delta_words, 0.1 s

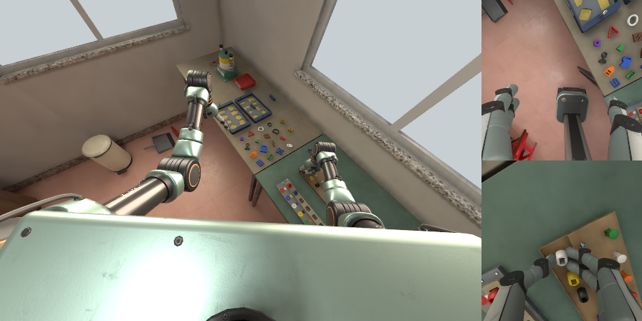R 369 821 363, 5 100 1, 99 -6 14, 13, tips 0 -15 145, 12 14 146, -12 15 146. L -138 591 487, 0 100 0, 100 0 -5, 126, tips 0 75 145, 12 -74 147, -12 -74 147. Base. Camera 852, 0 88 47, 100 0 0

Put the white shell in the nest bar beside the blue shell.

R right 1 up 4 close 13t500505499i500496499m500497499 L tipaway 0 B500500500
